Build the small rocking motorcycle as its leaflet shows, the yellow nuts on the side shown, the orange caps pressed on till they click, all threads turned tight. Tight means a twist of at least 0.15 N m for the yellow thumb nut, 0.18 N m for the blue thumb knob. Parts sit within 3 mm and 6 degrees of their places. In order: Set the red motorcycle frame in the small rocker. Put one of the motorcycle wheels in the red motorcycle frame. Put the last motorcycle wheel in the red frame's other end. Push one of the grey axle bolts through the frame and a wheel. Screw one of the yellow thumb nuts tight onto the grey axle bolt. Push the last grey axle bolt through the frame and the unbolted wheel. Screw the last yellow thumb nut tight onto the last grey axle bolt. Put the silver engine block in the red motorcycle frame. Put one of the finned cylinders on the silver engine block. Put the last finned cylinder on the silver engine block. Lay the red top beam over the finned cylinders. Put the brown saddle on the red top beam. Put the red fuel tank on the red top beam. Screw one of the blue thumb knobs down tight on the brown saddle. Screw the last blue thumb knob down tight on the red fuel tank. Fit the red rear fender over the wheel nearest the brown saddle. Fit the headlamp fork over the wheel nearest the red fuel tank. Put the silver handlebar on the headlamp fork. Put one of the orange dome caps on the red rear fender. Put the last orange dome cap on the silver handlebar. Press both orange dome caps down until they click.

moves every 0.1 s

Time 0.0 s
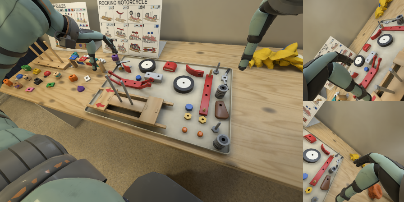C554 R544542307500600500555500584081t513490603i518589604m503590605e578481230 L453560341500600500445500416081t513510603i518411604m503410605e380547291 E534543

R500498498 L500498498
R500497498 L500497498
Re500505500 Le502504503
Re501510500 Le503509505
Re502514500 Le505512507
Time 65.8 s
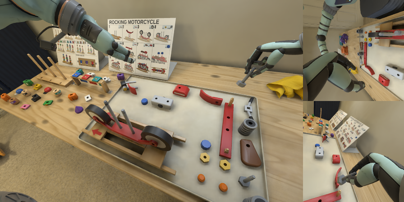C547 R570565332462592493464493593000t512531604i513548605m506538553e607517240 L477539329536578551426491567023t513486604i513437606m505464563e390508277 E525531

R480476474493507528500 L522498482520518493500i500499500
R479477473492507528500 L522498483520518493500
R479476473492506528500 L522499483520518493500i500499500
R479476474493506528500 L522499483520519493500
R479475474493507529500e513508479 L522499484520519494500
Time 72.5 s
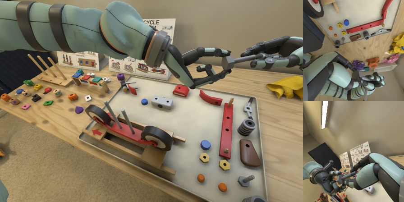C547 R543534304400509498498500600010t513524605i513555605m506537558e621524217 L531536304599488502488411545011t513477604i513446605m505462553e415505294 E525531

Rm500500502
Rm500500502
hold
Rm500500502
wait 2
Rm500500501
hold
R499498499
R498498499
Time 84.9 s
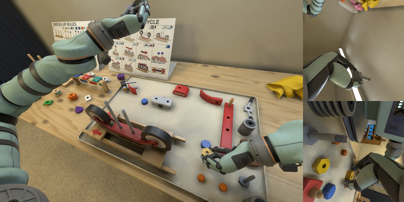C547 R530599284459571557419500442012t512522604i513556605m506538553e614527236 L494514347535468588408507539011t512477604i513447605m505462553e389552296 E525531

L542472467487507500500e525466524
L540475463488507503500
L538477461488507504500t503486496
L535485464486506506500
L531497472483505508500
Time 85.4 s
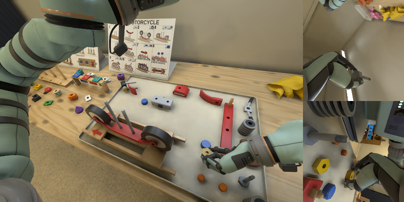C547 R530599284459571557419500442012t512522604i513556605m506538553e614527236 L515506329546493589412512546010t513477604i513447605m505462553e405536308 E525531

L526511481480504509500
L522523488476503511500
L518530491475502513500
L515533490475501514500
L513532487476501515500
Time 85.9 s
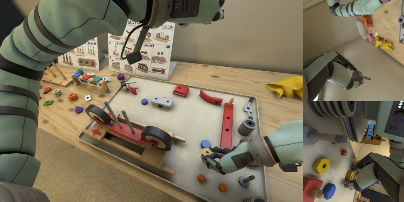C547 R530599284459571557419500442012t512522604i513556605m506538553e614527236 L526523323544542579411512544010t514477604i513447605m505462553e418528313 E525531

L511530485478501515500
L509524486483500512500t500487496
L506515490488500508500
L502508494493500505500
hold
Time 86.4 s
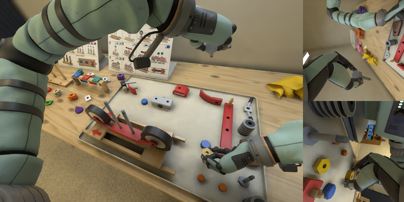C547 R530599284459571557419500442012t512522604i513556605m506538553e614527236 L529534317535567566409507541010t513477604i513447605m505462553e426526315 E525531

hold
hold
R500492499
R500483499
R499470499 L500498499
R499458499
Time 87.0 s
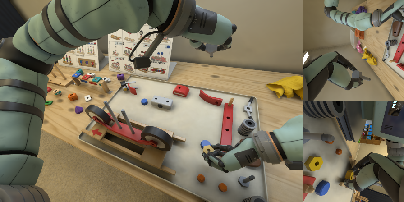C547 R530594284459571557419500442012t512522604i513556605m506538553e613522233 L529534317535567566409507541010t513477604i513447605m505462553e426525315 E525531

R499449499
R499445499
R499447499
R500454499
R500466499e495486491
